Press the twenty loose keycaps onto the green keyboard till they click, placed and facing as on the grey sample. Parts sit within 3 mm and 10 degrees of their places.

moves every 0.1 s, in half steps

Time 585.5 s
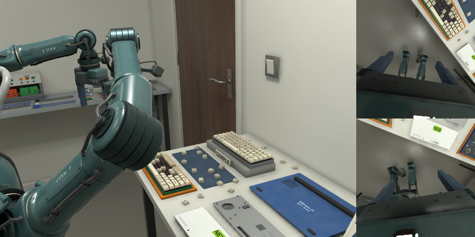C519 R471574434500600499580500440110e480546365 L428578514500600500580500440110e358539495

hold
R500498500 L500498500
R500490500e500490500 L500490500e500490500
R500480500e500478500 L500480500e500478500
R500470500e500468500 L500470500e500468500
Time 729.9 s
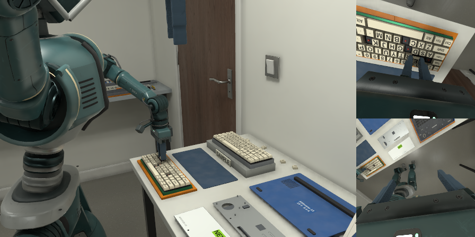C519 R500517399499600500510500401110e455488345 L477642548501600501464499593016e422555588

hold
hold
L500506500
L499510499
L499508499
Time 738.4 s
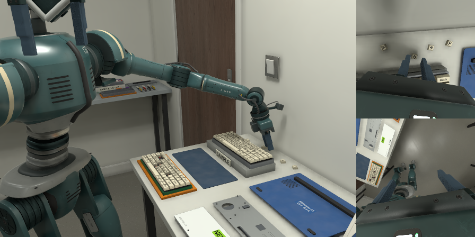C519 R450517392499600500459500409110e385488367 L582641555527596502505500400028e497567569

L502532500
L500516500
L500506500
hold
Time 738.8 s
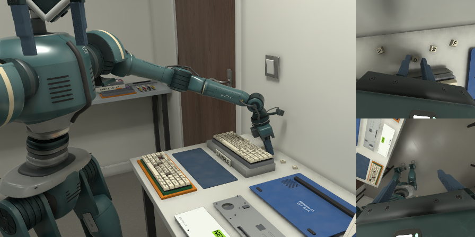C519 R450517392499600500459500409110e385488367 L583645555528596502503501400028e497569566

hold
hold
L500500502
hold
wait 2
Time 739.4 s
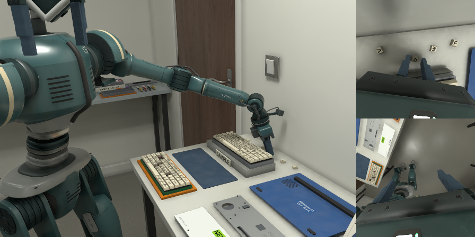C519 R450517392499600500459500409110e385488367 L583645555528596502503501400028e497569566

L500512500500498500500
L502524502500496500500
L502524500
L500514498
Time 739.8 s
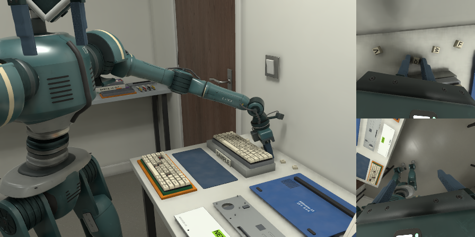C519 R450517392499600500459500409110e385488367 L583650555528596503505501400028e498571564

L500506500
L500502500
hold
hold
hold
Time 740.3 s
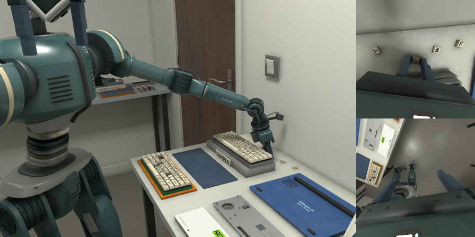C519 R450517392499600500459500409110e385488367 L583650555528596503505501400028e498571563

L500500500500500500482
hold
hold
hold
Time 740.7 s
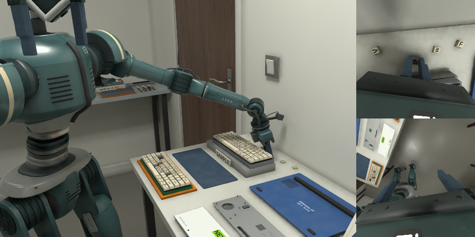C519 R450517392499600500459500409110e385488367 L583650555528596503505501400017e498571563

hold
L500500500500500500493
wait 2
L500486500
L500466500
L498440502500498500500
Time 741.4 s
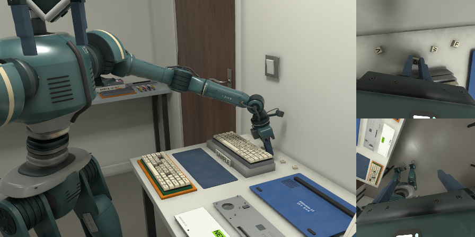C519 R450517392499600500459500409110e385488367 L583645555528596503505501400016e498569566

L489424502498490502500
L458432503488466506500
L428450502481438510500
L403474505476416515500
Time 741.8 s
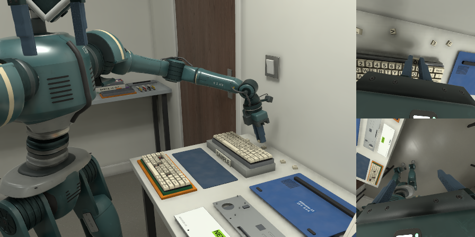C519 R450517392499600500459500409110e385488367 L572631555524597502538493408016e492562578

L387492503476402517500
L380500504477394519500
L381502502479394520500
L381502502483392521500
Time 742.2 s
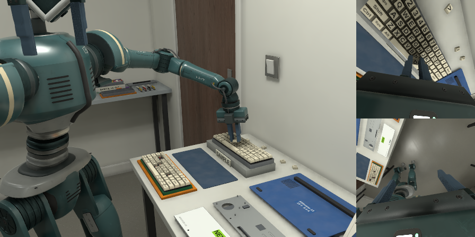C519 R450517392499600500459500409110e385488367 L546631556511599499592489463016e481554592

L380502504487392522500
L380502504491392521500
L380502504495392521500
L380502504499392524500
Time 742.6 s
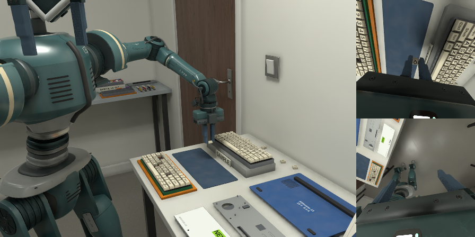C519 R450517392499600500459500409110e385488367 L520631556498600496590503543016e471542600

L382502504501394525500
L383502502505394524500e466450515
L383506502509394525500e469456511
L385518503511394525500e478466505
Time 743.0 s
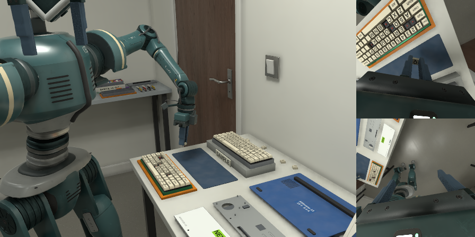C519 R450517392499600500459500409110e385488367 L497631556487599493540511591016e464531603

L388532504515398524500e489480502
L403540503516412522500e498494502
L423538503514430518500e502508500
L451528501510456512500e504508501
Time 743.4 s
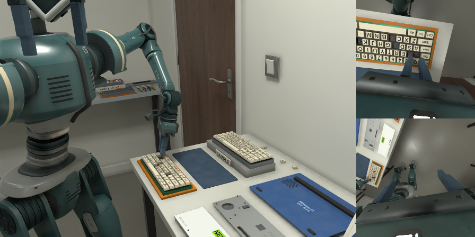C519 R450517392499600500459500409110e385488367 L474640557476597491470502595016e463529603

L475514501505478505500
L492506500502492502500
L498502500
hold
